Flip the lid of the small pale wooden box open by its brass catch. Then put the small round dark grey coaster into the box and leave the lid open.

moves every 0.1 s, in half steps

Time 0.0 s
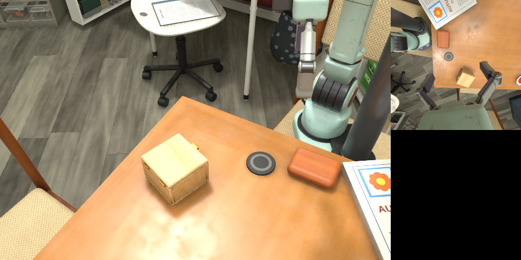C547 R530568336507599490483491402092e563552386

hold
R488512511502506502500
R470532526503516505500
R449552546503528510500
R438566558502536518500
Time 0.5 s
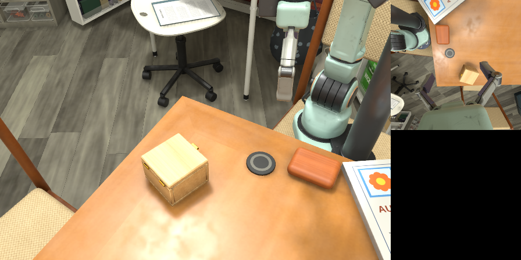C547 R526572339505599491476492403092e564552389

R433570562497542524500
R437570560493544525500
R446564555487542524500
R453560552481542524460
R462554545477542521460
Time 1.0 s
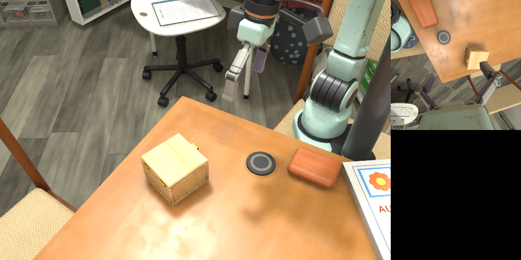C547 R513587352484598485449479416090e572553399

R467550538474542517460
R473546533472540512460
R476544525470540510460
R481540522467540506460
R484538516465540503460
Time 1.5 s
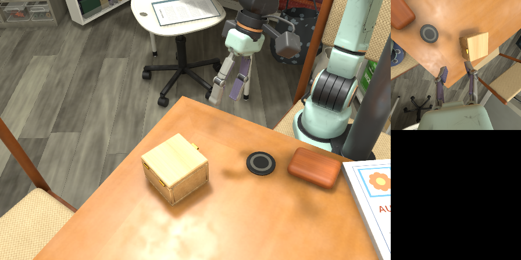C547 R508596358470591473431459440031e576555411

R488534515464538499460
R491532509464536497500
R493530507464536495500
R493530505465536493500
R495528503463536491500
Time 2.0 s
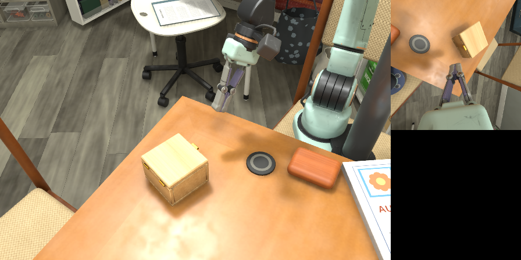C547 R506602359464584459418450471000e578559420

R496526501463534489500
R496524497461532487500
R497524495462530483500
R499524494462530481500
R499524492463528479500
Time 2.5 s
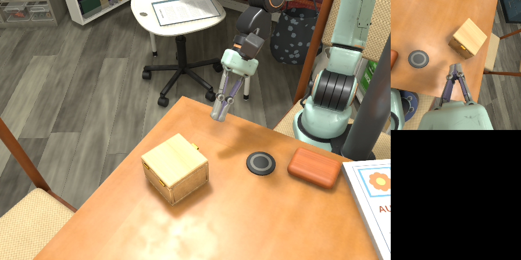C547 R505607359462575447410456502000e578562427

R499522490463528479500
R500522488463526477500
R500520488463526475500
R500520488463526475500e482514526
R499516490465522477500
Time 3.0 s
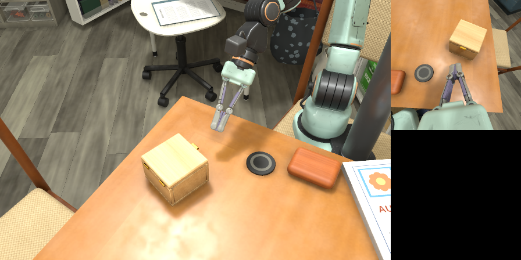C547 R505612356462566435407475529000e575564431

R499514492470518480500
R501510494480512485500
R501506496
hold
hold
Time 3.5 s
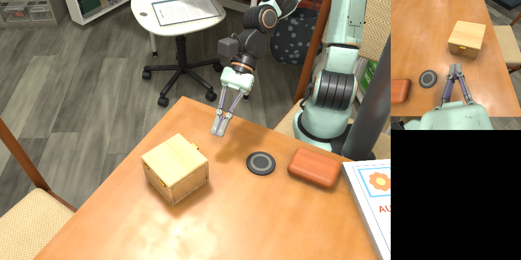C547 R505613355463562431408486537000e573566434

hold
R489512488
R477524475
R470528466
R468522465
R474512470
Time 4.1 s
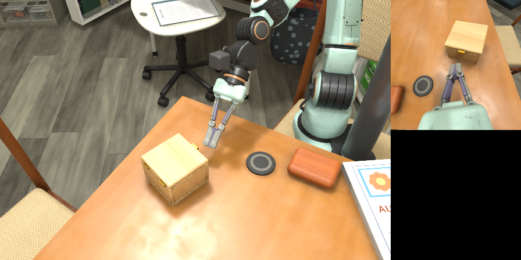C547 R501617351463562431408486537000e567562429

R479502475
R486490484
R493478491
R497464495500502500500
R497454495500504502500
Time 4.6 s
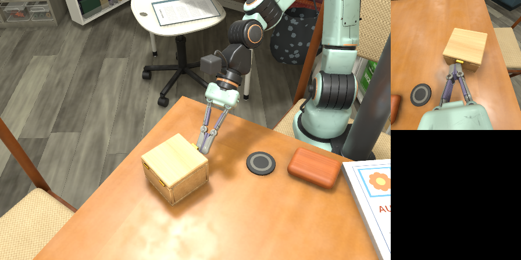C547 R499615348463562431408486537000e564560426

R491444491502506502500
R486438486501506504500
R477434479501506504500
R469434474501506504500
R462438467502508502500
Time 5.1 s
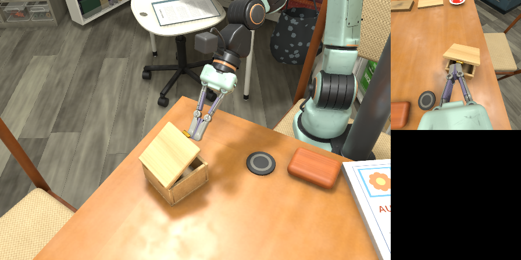C547 R495603345459562433410484541000e566559423

R455444460503508505500
R450454455503508505500e472478442
R448466455501506504500
R449478457501506504500
R455488462
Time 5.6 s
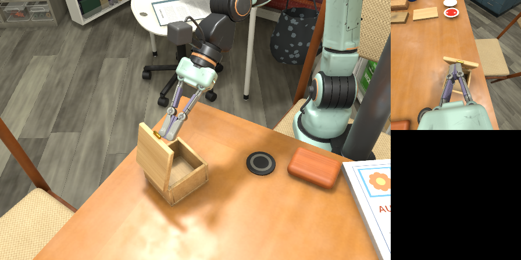C547 R486594336454562436412481544000e561555411

R466496471502504502500
R476500481
R487500490500502502500
R493500495
hold
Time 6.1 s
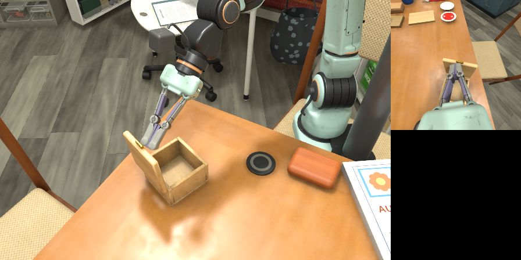C547 R481593333452562437413480546000e559553404

hold
hold
R518500515503490496500
R538502529503478494500
R559510540505466491500
